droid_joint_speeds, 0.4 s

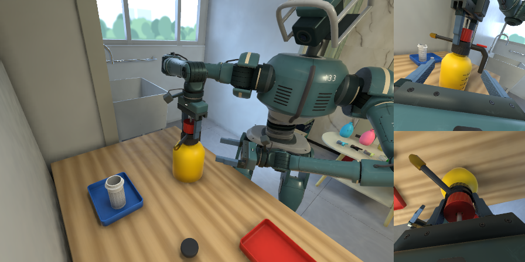R joints 94 89 -84 132 -84 97 76, 303 -350 201, 0 -1 -100, -55 -84 0, 59. L joints 70 7 -114 105 -67 -29 -47, 292 -230 150, 9 -100 1, -100 -9 0, 110. Torso joints 433. Base. Camera 851 -161 534, -83 -25 -50, -33 94 7

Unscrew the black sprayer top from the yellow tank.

[-0.09, 0.01, 0.07, 0.00, -0.02, -0.02, -1.59, 0.55, 0.00, 0.00, 0.00, -0.01, -0.01, 0.01, 0.01, 0.00, -0.001, 0.000, 0.000, 0.000]
